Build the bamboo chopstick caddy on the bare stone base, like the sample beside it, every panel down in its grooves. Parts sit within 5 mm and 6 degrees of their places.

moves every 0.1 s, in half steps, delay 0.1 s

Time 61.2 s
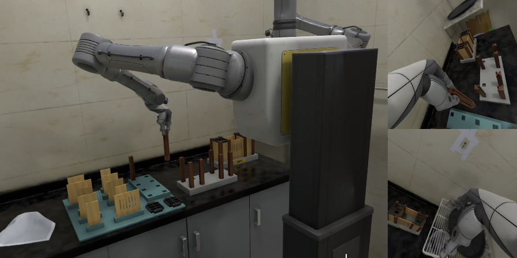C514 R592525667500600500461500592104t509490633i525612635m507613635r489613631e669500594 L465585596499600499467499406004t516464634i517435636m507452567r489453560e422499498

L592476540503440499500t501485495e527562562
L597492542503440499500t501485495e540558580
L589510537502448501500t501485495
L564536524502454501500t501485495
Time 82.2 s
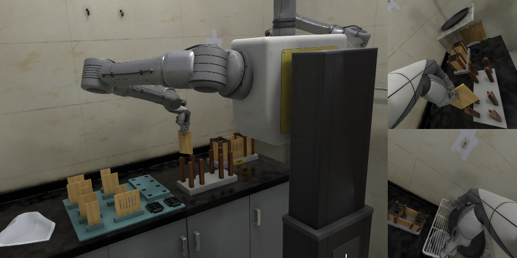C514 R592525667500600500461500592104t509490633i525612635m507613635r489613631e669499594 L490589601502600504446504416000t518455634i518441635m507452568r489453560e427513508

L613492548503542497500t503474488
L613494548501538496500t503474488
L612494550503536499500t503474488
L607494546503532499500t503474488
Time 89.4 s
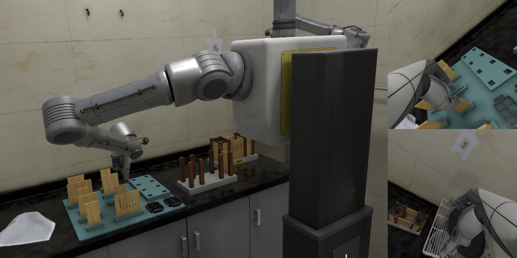C514 R592525667500600500461500592104t509490633i525612635m507613635r489613631e669500594 L420620547500600500549500413005t516464634i517434635m507453580r489457571e417536444

L484502486
hold
L500498500500500500500
hold
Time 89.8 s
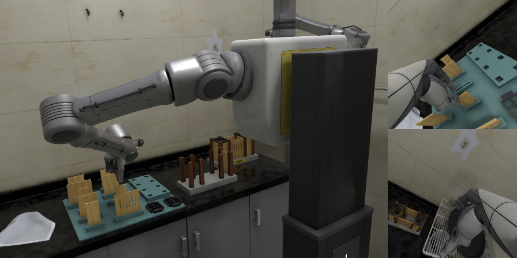C514 R592525667500600500461500592104t509490633i525612635m507613635r489613631e669500594 L418620546500600500551500414005t516464634i517434635m507453580r489457571e417535442

L501498498
L501506498
L503522499
L503536499t500498500i500502500
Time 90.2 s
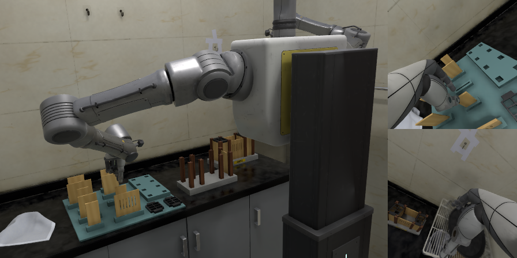C514 R592525667500600500461500592104t509490633i525612635m507613635r489613631e669500594 L417622546500600500551500414005t516464634i517434635m507453580r489457571e417537443

L503544499t500496500i500504500
L501536498i500504500
L501516498t500497500i500504500
Lt500497500i500504500
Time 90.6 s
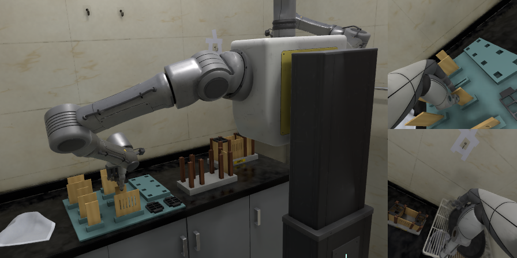C514 R592525667500600500461500592104t509490633i525612635m507613635r489613631e669500594 L418629546500600500551500414000t517461634i517438635m507453580r489457571e418542444

L501498498t501497500i501504500
Lt501497500i501505500
Lt500501500i500502500
Lt501490497i502510496m500500498r500500499
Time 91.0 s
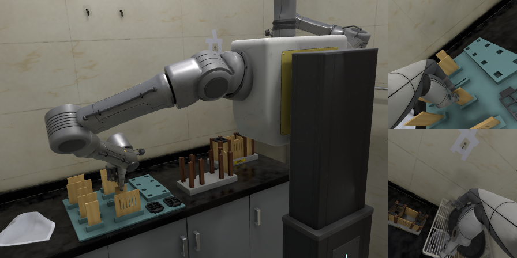C514 R592525667500600500461500592104t509490633i525612635m507613635r489613631e669500594 L418629546500600500551500414000t517459634i518441636m507453580r489457571e418542444

L501486498t502479492i503520491m500500496r500500497
L501464498t503472488i505525487
L513446505t503474488m500500497r500500497
L533438516t504473487i498526486m500500497r500500497
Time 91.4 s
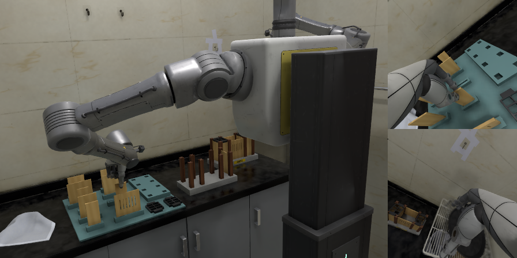C514 R592525667500600500461500592104t509490633i525612635m507613635r489613631e669500594 L418625546500600500551500414000t517457634i522443635m507453577r489457568e418540443

L560438529t504473487i503525487m500500497r500500497e492486529
L584442544502500501500t504473488m500500497r500500497e495502551
L601444552t504473488m500500497r500499497e499514570
L604444553t504473488m500500497r500499497
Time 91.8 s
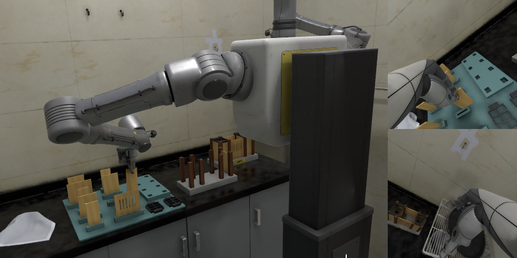C514 R592525667500600500461500592104t509490633i525612635m507613635r489613631e669500594 L432612554500600501551501414000t517457634i519444635m507453573r489457564e416537448

L604442553502500501500t504473488m500500497r500499497
L604442553t504473488m500499497r500499498
L604444553t504473488e518518606
L604444553502500501500t504473488r500498499e524512614
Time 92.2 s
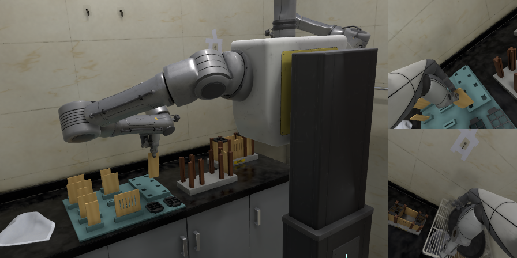C514 R592525667500600500461500592104t509490633i525612635m507613635r489613631e669500594 L454600566499600502551502414000t517457634i519444635m507452569r489455561e418543465

L604448553t504472488e533514617
L608456555502500501500e543516619
L609468557e557518622
L611482558502500501500e567520619
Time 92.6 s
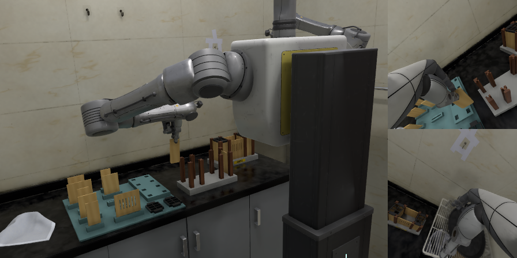C514 R592525667500600500461500592104t509490633i525612635m507613635r489613631e669500594 L477590578498600504552504414000t517457634i519444635m507452568r489453560e424546490

L614490557e577520614
L614492557504502501500e584516605
L613492558e589508599
L613494558
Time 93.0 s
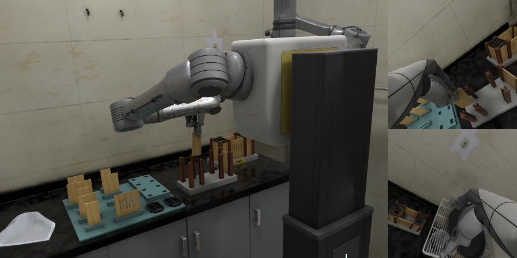C514 R593525667500600500461500592104t509490633i525612635m507613635r489613631e669500594 L501588592497600505551505414000t517457634i519444635m507452568r489453560e440549514

L610494555502500501500
L607494552e597496574
L589496544
L562502530504500499500e557492537
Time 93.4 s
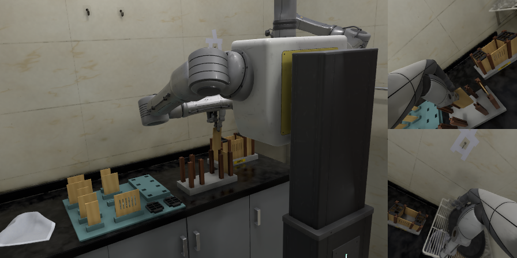C514 R593525667500600500461500592104t509490633i525612635m507613635r489613631e669500594 L526588605497600505551506414000t517457634i519444635m507452568r489453560e465549535

L533512516e528486523
L511518504e507484511
L499518497e499490504
hold
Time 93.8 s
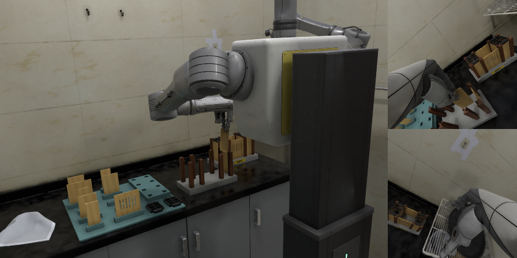C514 R592525667500600500461500592104t509490633i525612635m507613635r489613631e669500594 L531591608497600506551507415000t517457634i519444635m507452568r489453560e468547538

hold
hold
hold
L499500497499500491500
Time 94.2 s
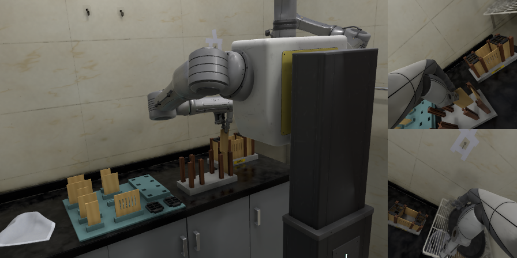C514 R593525667500600500461500592104t509490633i525612635m507613635r489613631e669500594 L531591608497600506551507414000t517457634i519444635m507452568r489453560e468547538

L497504497499498485500
L497502497500498489500t506472487i504524488
L497500497
L499504497
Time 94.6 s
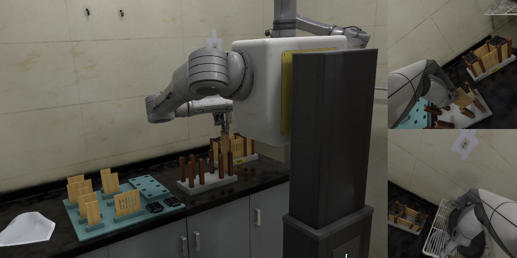C514 R592525667500600500461500592104t509490633i525612635m507613635r489613631e669500594 L531592608504600506552503415000t517457634i518443635m507452568r489453560e466549536

L501512496
L501518496
L499520497
L497512497
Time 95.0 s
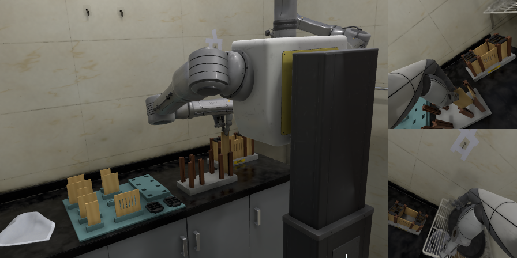C514 R593525667500600500461500592104t509490633i525612635m507613635r489613631e669500594 L531595608504600506552503415000t517457634i518443635m507452568r489453560e466550536

hold
hold
hold
L501518498
L499538497
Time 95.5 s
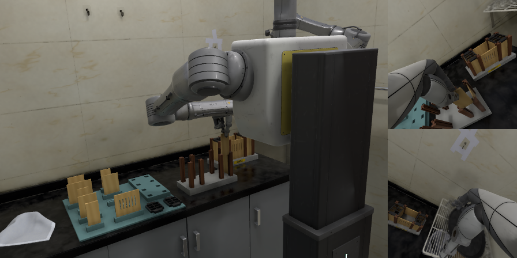C514 R592525667500600500461500592104t509490633i525612635m507613635r489613631e669500594 L530596608504600506552503415000t517457634i518443635m507452568r489453560e466551535

L499558496501502498500e504524489
L499570496e506528487
L499578496501504498500e508536484
L499576497e508536482
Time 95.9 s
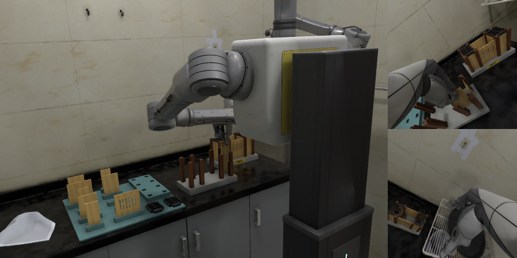C514 R592525667500600500461500592104t509490633i525612635m507613635r489613631e669500594 L530611608504600505551502414000t517457634i518443635m507452568r489453560e467558532

L499562497501502498500e509528486
L499544497e508520490
L499528496e505514493
L499514497
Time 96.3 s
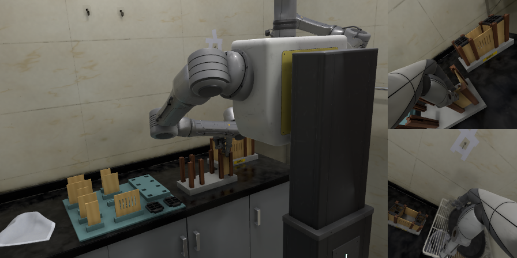C514 R592525667500600500461500592104t509490633i525612635m507613635r489613631e669500594 L530623608505600505550502414000t517457634i518443635m507452568r489453560e469563530

L499506497
hold
hold
hold
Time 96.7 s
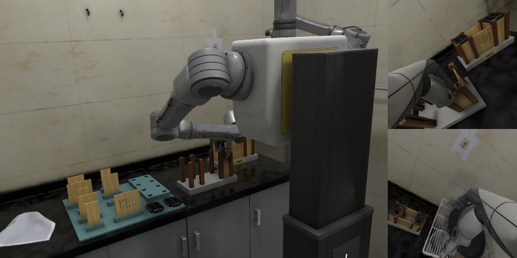C514 R592525667500600500461500592104t509490633i525612635m507613635r489613631e669500594 L530624608505600506550502414000t517457634i518443635m507452568r489453560e469564530

Lt503485494i502512495
L499500497t500501500i500501500
Li500499500
hold
L499498497t500500499
L499496497t500501500i500499500
L499492497t499504500i499495500m500500501
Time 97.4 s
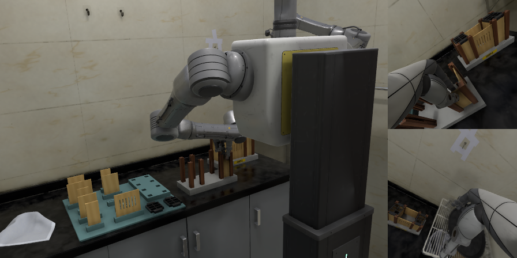C514 R592525667500600500461500592104t509490633i525612635m507613635r489613631e669500594 L530625608506600506550502414000t517459634i518441635m507452568r489453560e469564530

L501488498t499506500i499492500m500501505r500502505
L501474498t499504500i499494500m500501504r500503507
L497458497m500503505r500503507
L485450495m500502505r500501506e479474505
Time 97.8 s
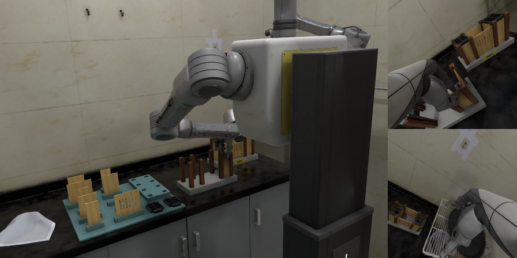C514 R592525667500600500461500592104t509490633i525612635m507613635r489613631e669500594 L531622608506600506550502414005t516465634i517435635m507453572r489456565e469563530

L468452495e468470500
L435466492e448474484
L402484489m500499502r500500501e430478465
L381494488e421478453
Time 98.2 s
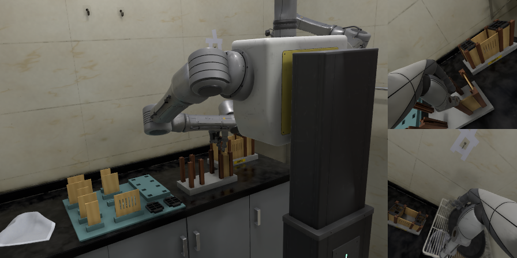C514 R593525667500600500461500592104t509490633i525612635m507613635r489613631e669500594 L521613607505600506550502414005t516465634i517434635m507455577r489457571e457556526

L375496488499500502500m500499502e421476447
L374498486e428476445
L376498486497500501500m499499502e433474443
L373498488497500501500e439472445
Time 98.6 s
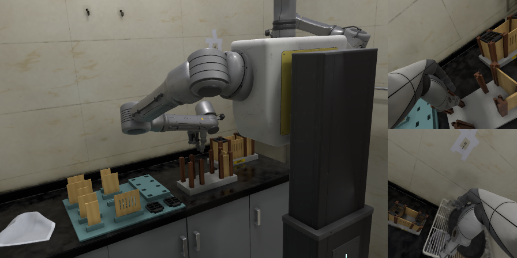C514 R592525667500600500461500592104t509490633i525612635m507613635r489613631e669500594 L497612605505600505550502414005t516465634i517434635m507454579r489457571e444553517

L371500487e444470447
L373500488499500502500e451472447
L373500488e458472449
L374506486499498502500e465476454
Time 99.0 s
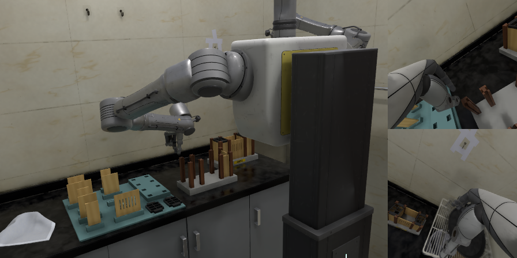C514 R592525667500600500461500592104t509490633i525612635m507613635r489613631e669500594 L470613602504600504550501413005t516465634i517434635m506453580r489457571e432546504

L374508486499498504500e470478458
L376510486e476480466
L373510488499500502500
L373510488497500501500
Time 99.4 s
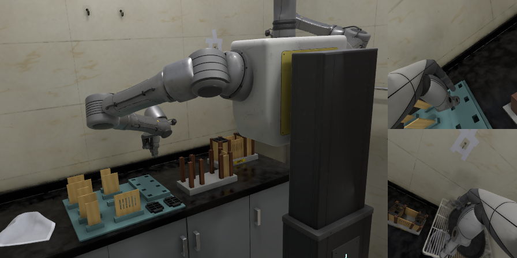C514 R592525667500600500461500592104t509490633i525612635m507613635r489613631e669500594 L443615600502600503551501414005t516465634i517434635m506453580r489457571e424541495

L374510486
L376510486499500502500
L374512486e496486499
L379510488501498503500e499486508
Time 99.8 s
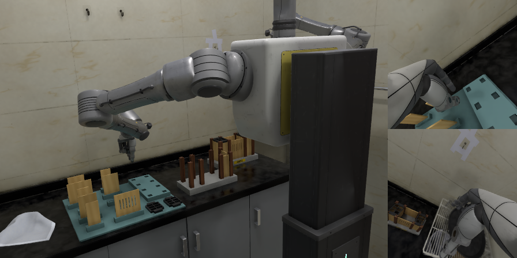C514 R592525667500600500461500592104t509490633i525612635m507613635r489613631e669500594 L416617597502600501550500414005t516465634i517434635m506453580r489457571e421538490

L388506488501498503500
L410506490
L438504491
L470500496
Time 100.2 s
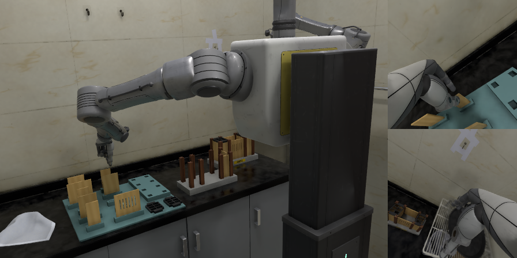C514 R592525667500600500461500592104t509490633i525612635m507613635r489613631e669500594 L393619595501600501551500414005t516465634i517434635m506453580r489457571e421535491

hold
L501498498499500502500
hold
hold
